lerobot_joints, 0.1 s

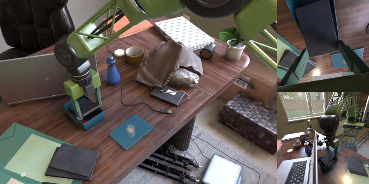R joints -4 53 78 3 53 18, 995 76 82, -8 3 -100, -27 -96 -1, 76. Torso joints 667. Camera 535 494 722, 37 -63 -68, -86 -51 -1
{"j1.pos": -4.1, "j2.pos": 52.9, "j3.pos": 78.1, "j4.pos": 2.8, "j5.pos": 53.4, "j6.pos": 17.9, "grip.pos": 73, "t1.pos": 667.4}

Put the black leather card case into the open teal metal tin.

{"j1.pos": -4.0, "j2.pos": 54.1, "j3.pos": 77.4, "j4.pos": 2.4, "j5.pos": 52.8, "j6.pos": 18.1, "grip.pos": 65, "t1.pos": 667.5}
